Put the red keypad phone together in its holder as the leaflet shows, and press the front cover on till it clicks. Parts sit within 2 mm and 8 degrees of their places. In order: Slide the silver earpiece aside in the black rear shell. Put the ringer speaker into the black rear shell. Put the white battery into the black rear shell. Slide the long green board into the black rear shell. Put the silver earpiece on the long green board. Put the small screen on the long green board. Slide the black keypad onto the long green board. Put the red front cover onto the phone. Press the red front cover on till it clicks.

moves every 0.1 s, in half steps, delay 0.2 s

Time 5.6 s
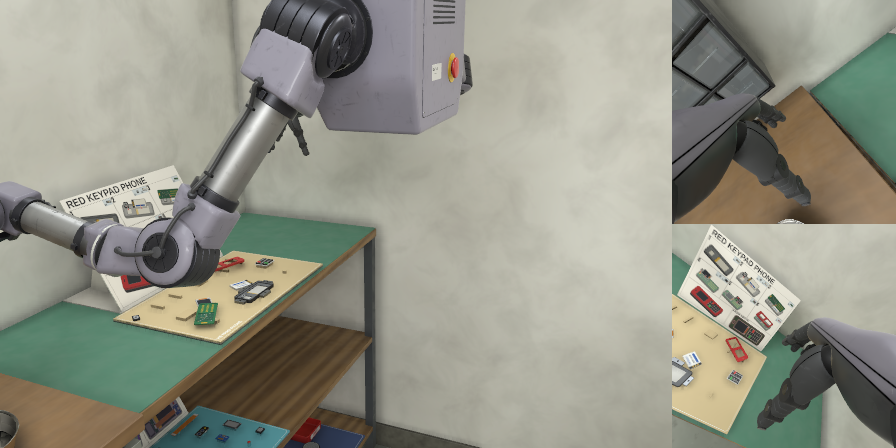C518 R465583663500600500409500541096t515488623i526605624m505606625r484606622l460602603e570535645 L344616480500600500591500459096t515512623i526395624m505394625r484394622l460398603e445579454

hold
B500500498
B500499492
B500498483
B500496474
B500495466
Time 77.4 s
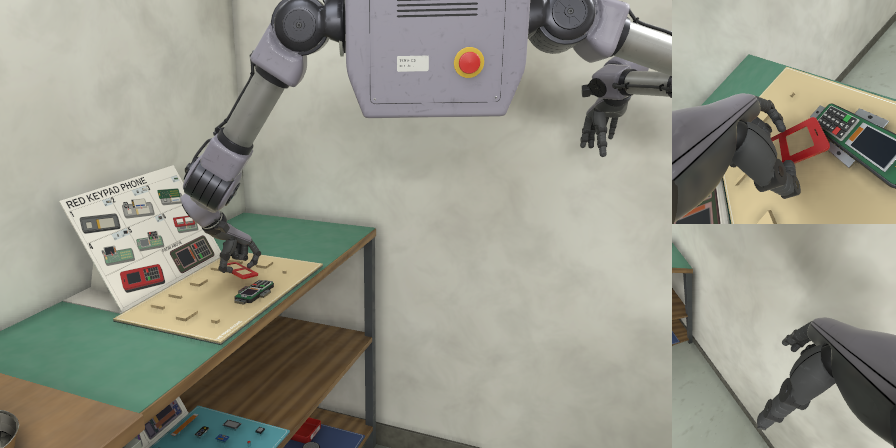C518 R658580636500600500505500600096t515488623i526605624m505606625r484606622l460602603e679533531 L434657633497600495428495430028t515483608i523425610m505455565r488458558l473461553e438576550

L529504453502578496500
L526506457500572496500
L524508461500566496500
L521508470500554498500
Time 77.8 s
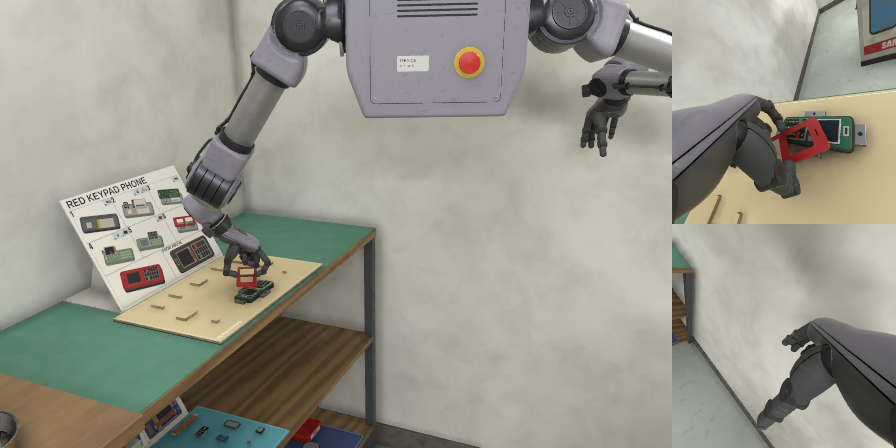C518 R658580636500600500505500600096t515488623i526605624m505606625r484606622l460602603e679533531 L441657623498600499402498482028t515483608i523425610m505455565r488458558l473461553e440576552

L514508476498538498500
L509510487498526498500
L503508494498514500500
hold
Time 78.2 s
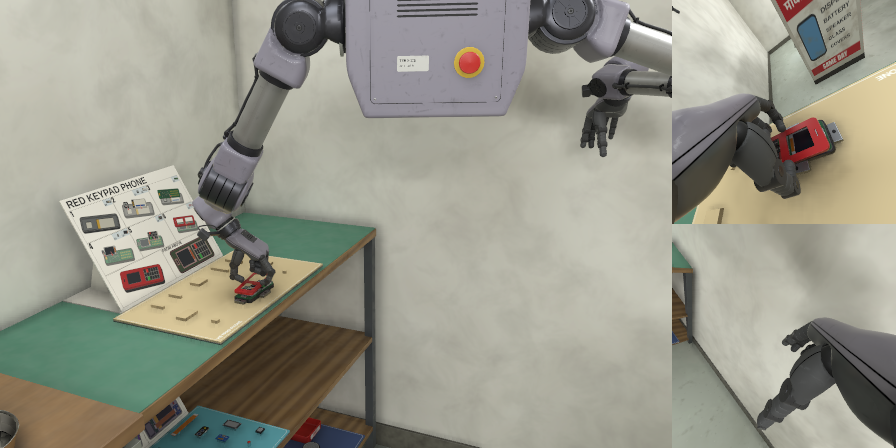C518 R658580636500600500505500600096t515488623i526605624m505606625r484606622l460602603e679533531 L445659616500600500403500522028t515483608i523425610m505455565r488458558l473461553e445579555

L500500498
L500500500500500500500
hold
hold
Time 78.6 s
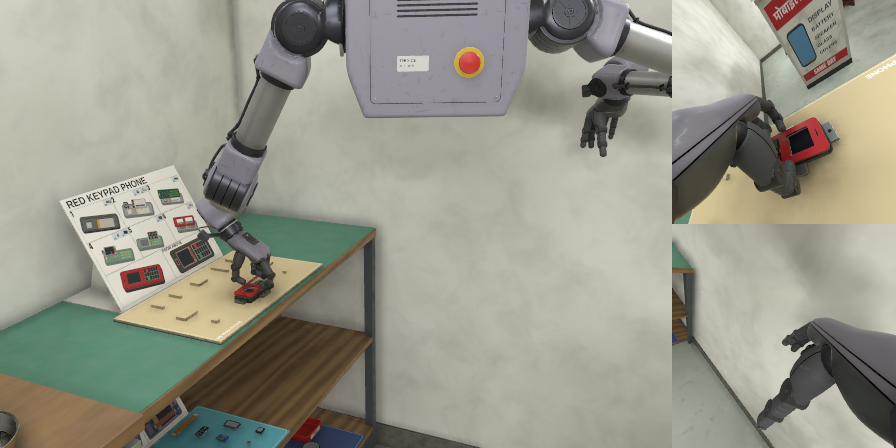C518 R658580636500600500505500600096t515488623i526605624m505606625r484606622l460602603e679533531 L446660615500600500404500528028t515483608i523425610m505455565r488458558l473461553e446579557

L498502500494500501500
L498506500488502501500
L500508500
L502506500
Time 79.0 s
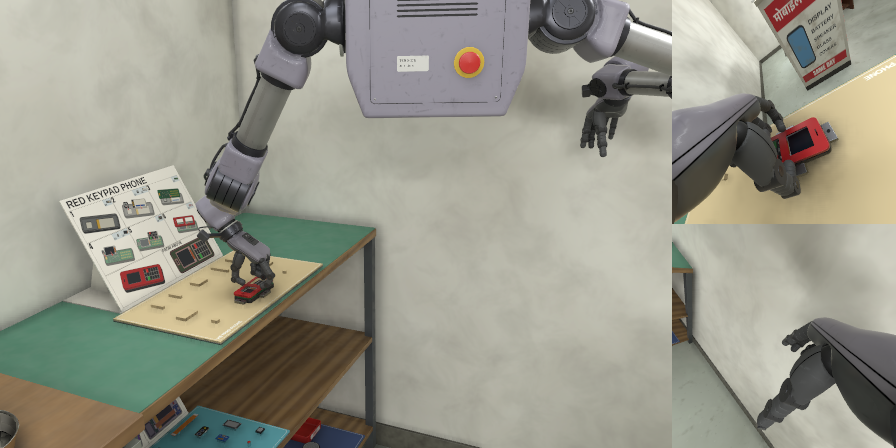C518 R658580636500600500505500600096t515488623i526605624m505606625r484606622l460602603e679533531 L445660615500600497404501529028t515483608i523425610m505455565r488458558l473461553e447580558

L500504498
hold
hold
hold
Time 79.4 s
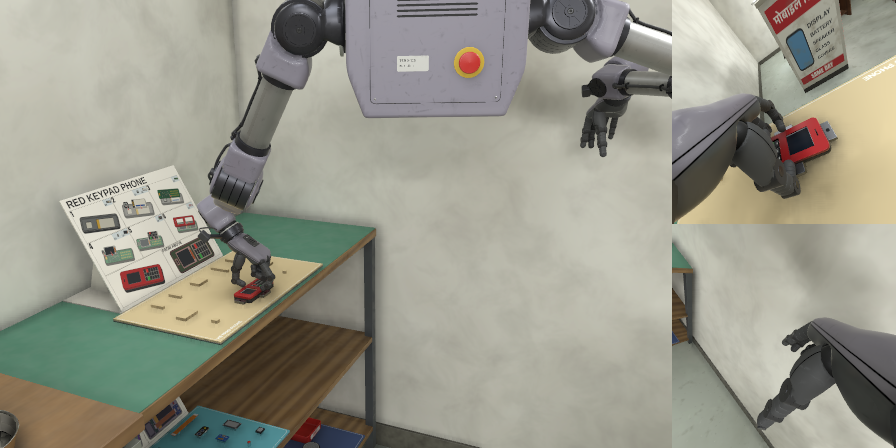C518 R658580636500600500505500600096t515488623i526605624m505606625r484606622l460602603e679533531 L445661615499600495404501529028t515483608i523425610m505455565r488458558l473461553e448580561

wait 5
Lt500496500l500499500
Lt500498500i500502500
L500500500t500501500i500499500l500501500
Ll500501500
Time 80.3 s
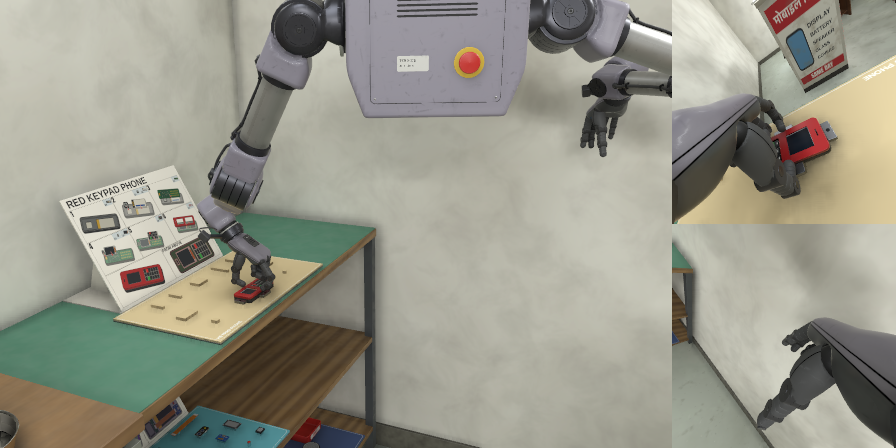C518 R658580636500600500505500600096t515488623i526605624m505606625r484606622l460602603e679533531 L445661615499600495404501529028t515483608i523425610m505455565r488458558l473461552e448580561

hold
Lt500501500i500499500
Lt500501500i500499500
L500494500m500500501r500500501l500500501
L500490500m500501505r500501504l500501504
L500492498t500499500m500501507r500501505l500501505
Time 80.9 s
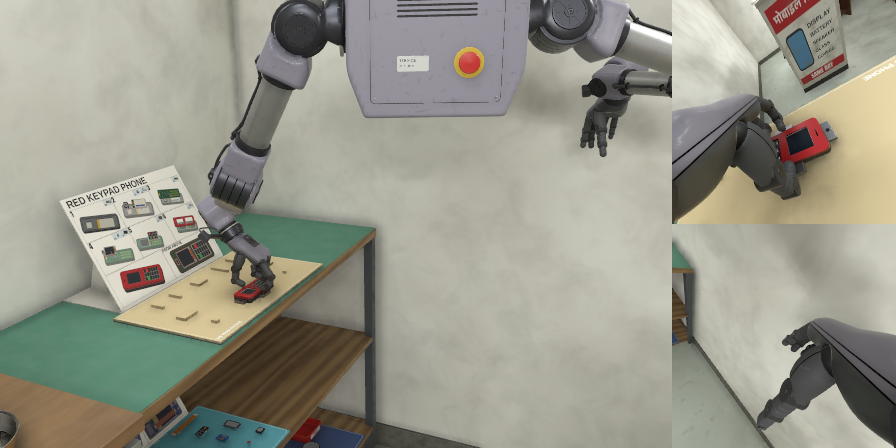C518 R658580636500600500505500600096t515488623i526605624m505606625r484606622l460602603e679533531 L445661615499600495404501529030t515484608i524424610m505455565r488458558l473462553e448580561

Lm500501507r500501505l500500505
L500500500r500501504l500500503
Lm500500502r500501503
Lt500497500i500501499m500500502r500500502l500500501
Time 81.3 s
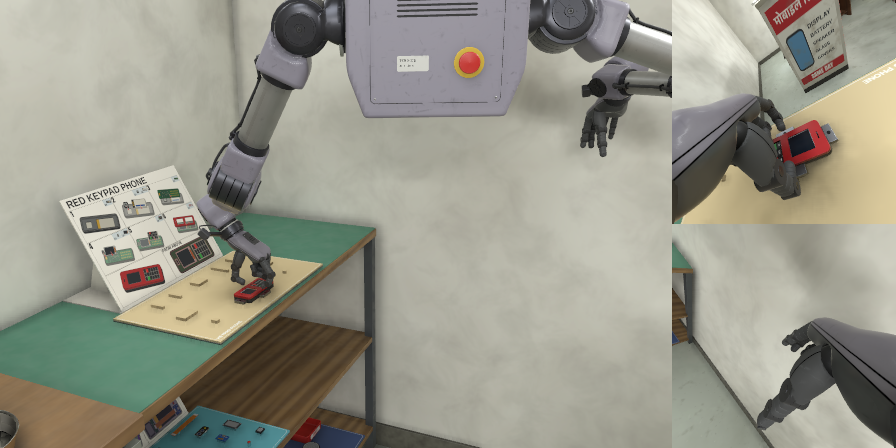C518 R658580636500600500505500600096t515488623i526605624m505606625r484606622l460602603e679533531 L445660615499600495404501529029t515484608i524423610m505457571r489459562l473463557e448580559

L500500500504498500500t500494500i499505499m500500501
L502502502510496499500t500494500r500500501
L500502502508498499500i499505500
L500502502504500500500t500498500i500504500
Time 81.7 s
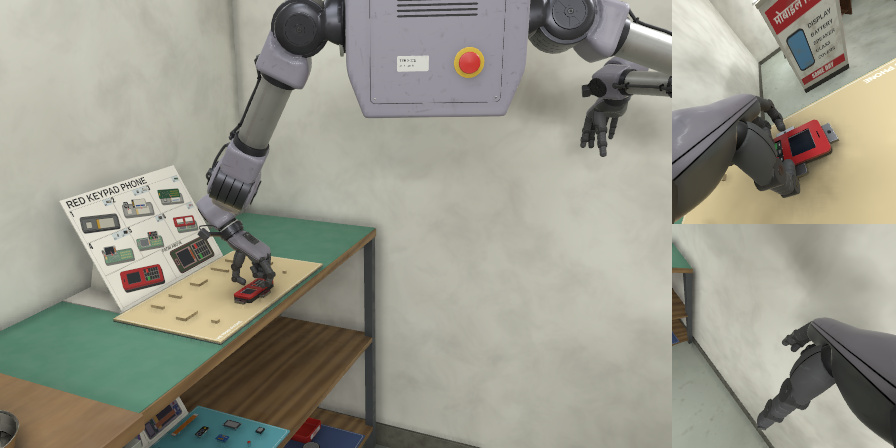C518 R658580636500600500505500600096t515488623i526605624m505606625r484606622l460602603e679533531 L445660615500600496404501529025t515481608i523425609m505457574r489460566l473462559e447579559

L500502504t500501500i500501500
L502504502t501493498i500508497m500500498r500500498l500500498
L502506502t500501500i500501500m500499500r500500499l500501500
L502508500t500498500i500502500l500500501
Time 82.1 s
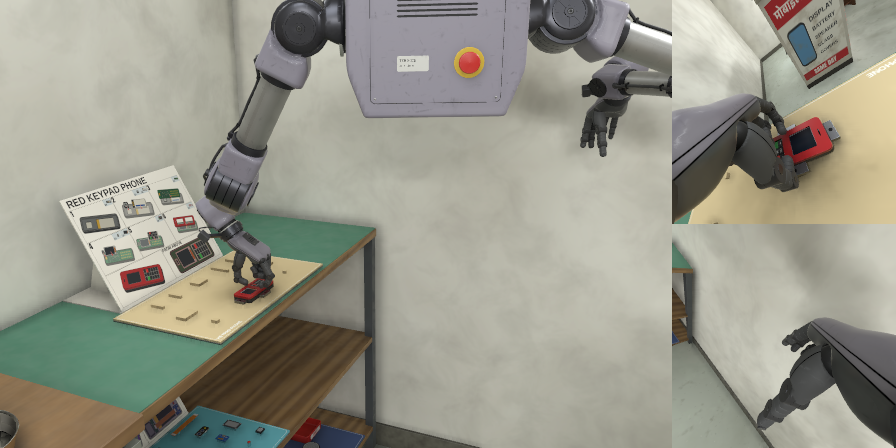C518 R658580636500600500505500600096t515488623i526605624m505606625r484606622l460602603e679533531 L446660616500600500404500528018t515477608i523430609m505457574r489460566l473462559e447580557

L502510498t499502501i500496502m500500501r500500501l500500501
L502512496
L504516496
L503520494t499503502i500497502
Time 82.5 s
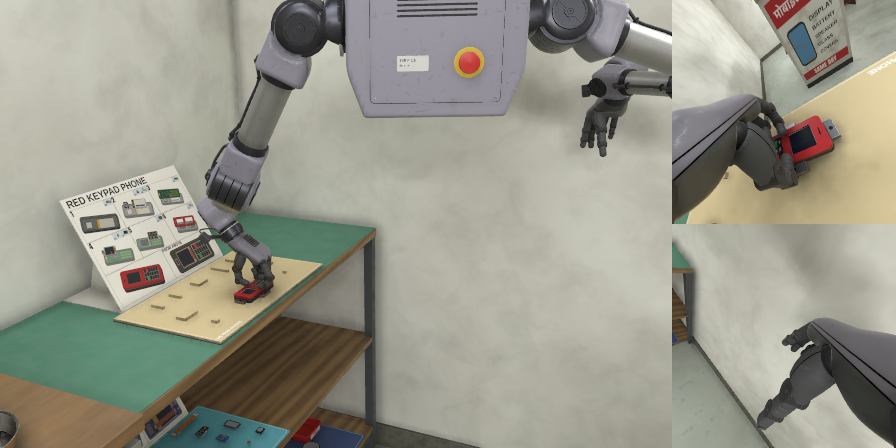C518 R658580636500600500505500600096t515488623i526605624m505606625r484606622l460602603e679533531 L446661616500600500404500528015t516475607i523433608m505456574r489460565l473463560e447580558

L505522493i500497503
Lt499504503
Lt499504504i500496504
Li500496505
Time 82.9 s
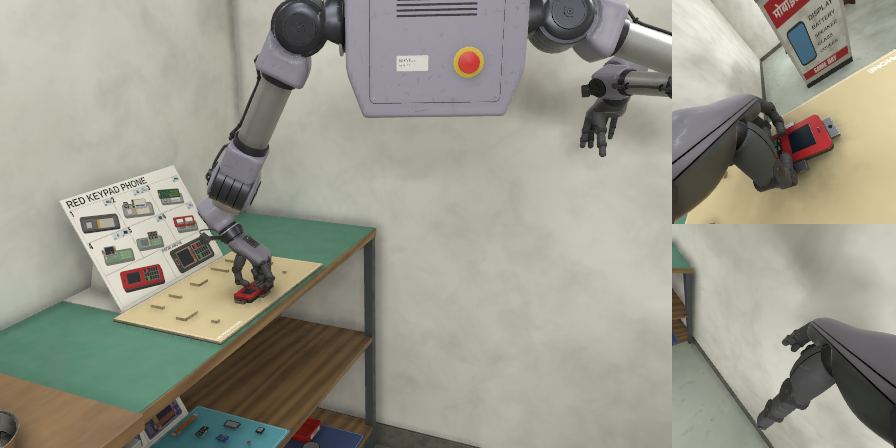C518 R658580636500600500505500600096t515488623i526605624m505606625r484606622l460602603e679533531 L446662616500600500404500528015t516474606i523432607m505456574r489460566l473462559e448580558

Lt499505504i500495505
Lt499505505i500495506
Li500494506
Lt499507505i501492506
L504508496t499513505i501487505
L502490498t499518504i502481505
L506480503t499523506i502476507
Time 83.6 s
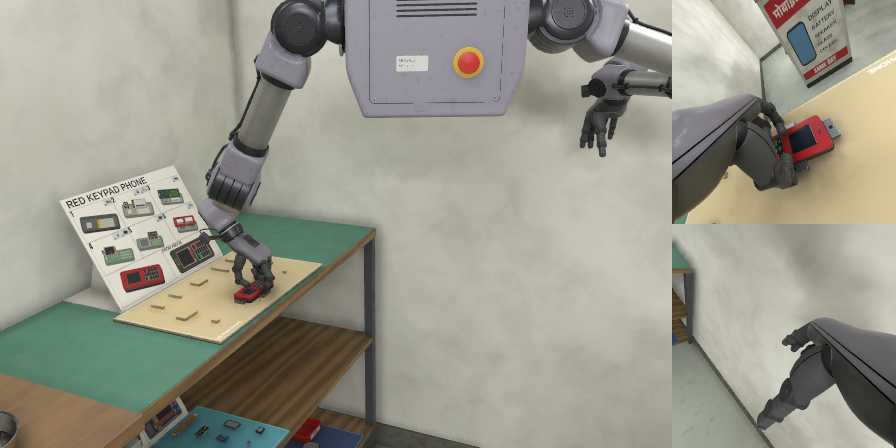C518 R657580636500600500505500600096t515488623i526605624m505606625r484606622l460602603e679533531 L446661616499600500404500528015t516474607i523433608m505456574r489460566l473462559e448580558

L513474511t499516506i501484507
L524462522t500502504i500499504
L535452527t500495502i499507501
L546440534t501493500
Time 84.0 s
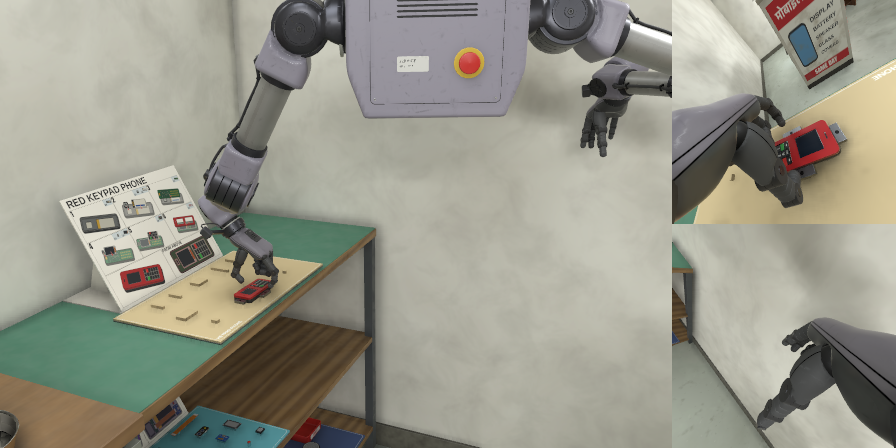C518 R658580636500600500505500600096t515488623i526605624m505606625r484606622l460602603e679533532 L447657617500600500404500528049t515497615i525409617m505456574r489460566l473462559e447580557

L550430537i500504499
L542432534
L531438525
L522450516
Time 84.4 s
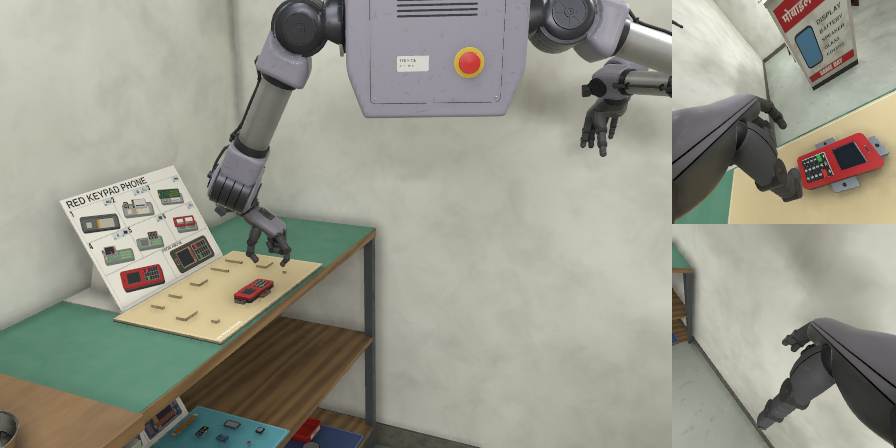C518 R658580636500600500505500600096t515488623i526605624m505606625r484606622l460602603e679533531 L457644624499600500404499528040t515491617i524416618m505456574r489460566l473462559e448580558

L511466507
L504480502
hold
hold
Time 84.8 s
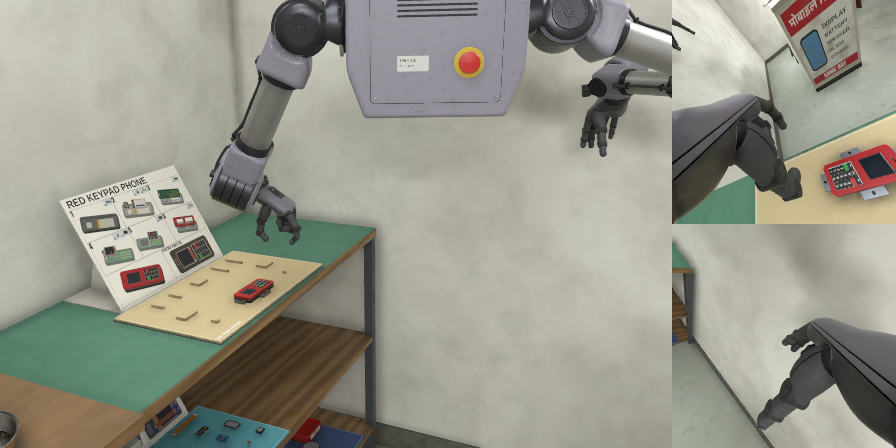C518 R658580636500600500505500600096t515488623i526605624m505606625r484606622l460602603e679533531 L462633628499600500404500528039t515491617i524417618m505456574r489460566l473462559e449580559

hold
hold
hold
hold
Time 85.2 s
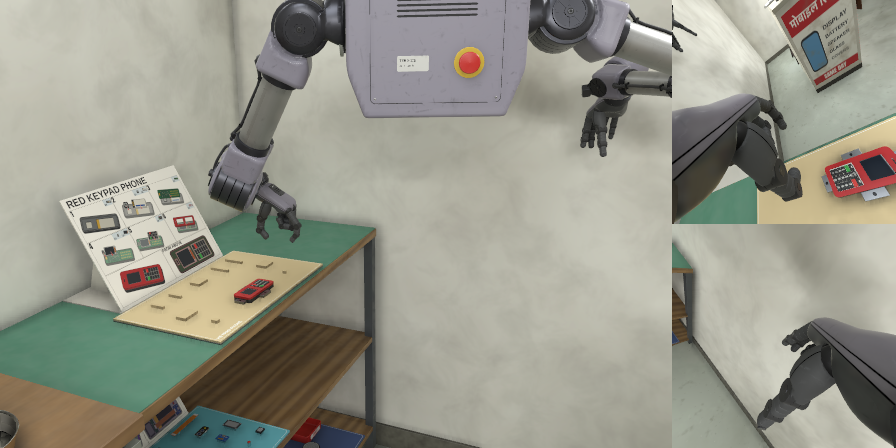C518 R658580636500600500505500600096t515488623i526605624m505606625r484606622l460602603e679533531 L462632628500600500404500528039t515491617i524417618m505456574r489460566l473462559e448580559

hold
hold
hold
hold
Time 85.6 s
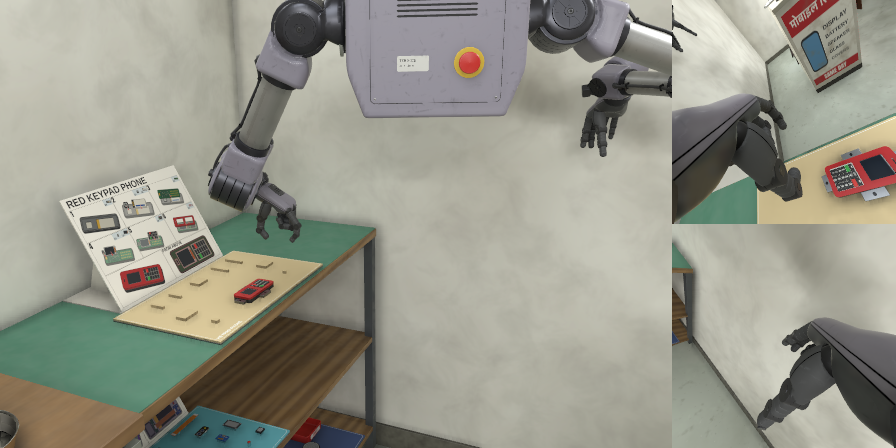C518 R658580636500600500505500600096t515488623i526605624m505606625r484606622l460602603e679533531 L462632628500600500404500528039t515491617i524417618m505456574r489460566l473462559e448580559

done
